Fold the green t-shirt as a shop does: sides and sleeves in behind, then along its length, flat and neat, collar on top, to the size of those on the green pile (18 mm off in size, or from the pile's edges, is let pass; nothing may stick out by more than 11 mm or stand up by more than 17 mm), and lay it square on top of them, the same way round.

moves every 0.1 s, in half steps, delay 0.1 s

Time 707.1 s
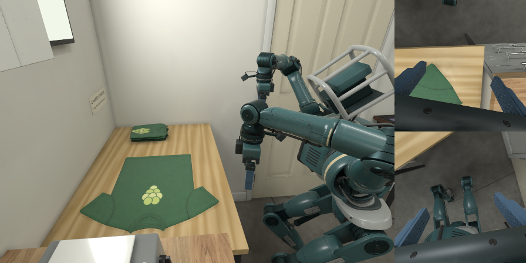C527 R572587479500600499518501598110e621548535 L540610386501600500481500402110e593556334

hold
B503499502
B512498506
B523496512
B535493518
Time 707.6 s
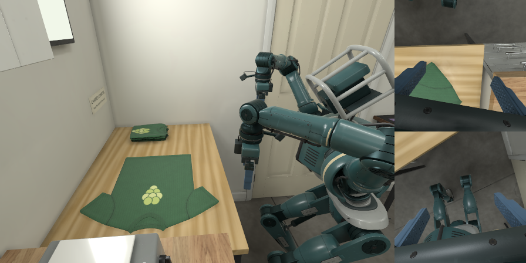C527 R569587479500600500517501599110e618548536 L538610386500600500482500402110e592556334

B545491523
B554490527
B559490529
B563489532
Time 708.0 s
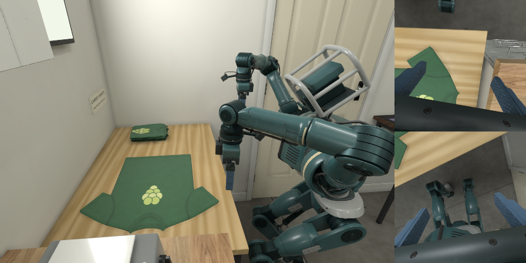C527 R543587481500600500508501600110e586548541 L519610385501600500491500400110e578556339

B564489533
B564488533
B561489531
B555490528
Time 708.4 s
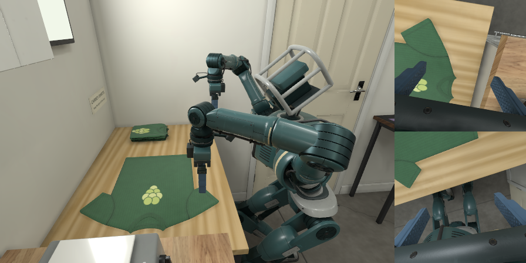C527 R516587480500600500500500600110e558548544 L501610383501600500499500400110e565556341

B548491524
B539493520
B529495515
B517497509
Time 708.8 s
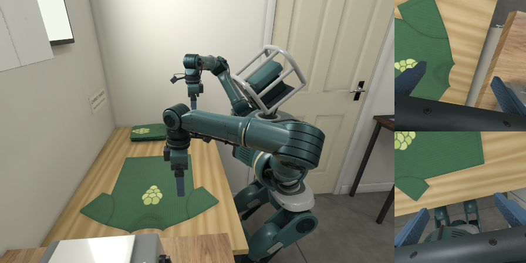C527 R494587478500600499493501600110e529548544 L486610380501600500506500400110e552556343

B506499503
hold
hold
hold
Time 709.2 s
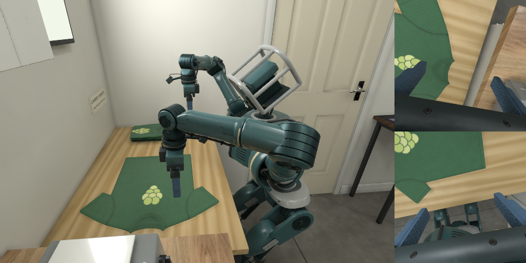C527 R492587477500600500492500600110e523548544 L484610379501600500507500400110e549556343

hold
hold
hold
R494502504500504500500
